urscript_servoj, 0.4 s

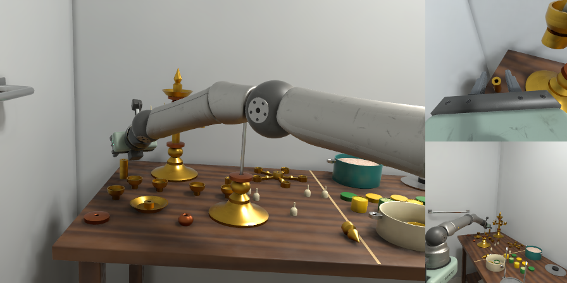R joints -3 80 2 30 -57 19 -117, 957 -9 78, 84 -21 -50, -25 -97 0, 41. Torso joints 481. Base. Camera -4 566 376, 71 -67 -23, -68 -73 5
servoj([-0.0440, 1.3948, 0.0357, 0.5309, -1.0012, 0.3307, -2.0387])
rq_move(160)
set_torso([0.481])
set_base([0.000, 0.000, 0.0000])

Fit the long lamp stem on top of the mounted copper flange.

servoj([-0.0473, 1.4557, 0.0183, 0.4824, -1.0063, 0.3180, -2.0172])
set_base([0.000, 0.000, 0.0004])
